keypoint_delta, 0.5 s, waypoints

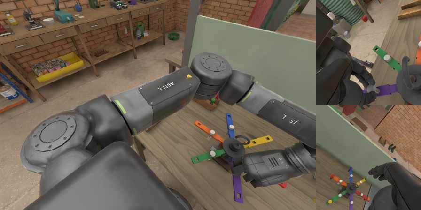R 493 79 12, 0 100 0, 71 0 71, 96, tips 15 -12 123, 21 106 124, 4 106 125, -13 107 122, -28 104 102. L 258 445 110, -1 100 -1, 100 1 5, 10, tips 15 -34 125, 23 -58 125, 7 -61 125, -10 -43 56, -22 -42 51. Base. Head 45 48. Camera 588, -1 75 66, 100 2 0

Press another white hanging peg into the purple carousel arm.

R500499500499501500499501500 L499536492492500508512500508t501486496i500506498m499507497r500501500l501500500 B500500500 E499500
